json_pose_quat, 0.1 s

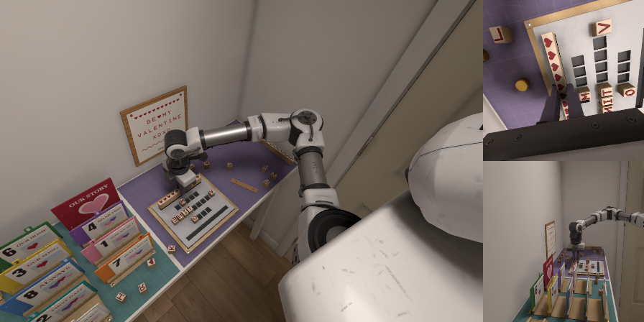R 685 131 46, -1 0 -100, -96 -26 1, 13. Base. Camera 218 287 780, 50 -43 -75, -52 -85 14
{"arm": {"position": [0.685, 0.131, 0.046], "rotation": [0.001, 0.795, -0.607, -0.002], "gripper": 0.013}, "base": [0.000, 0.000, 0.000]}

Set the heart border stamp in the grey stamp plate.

{"arm": {"position": [0.685, 0.131, 0.036], "gripper": 0.000}}
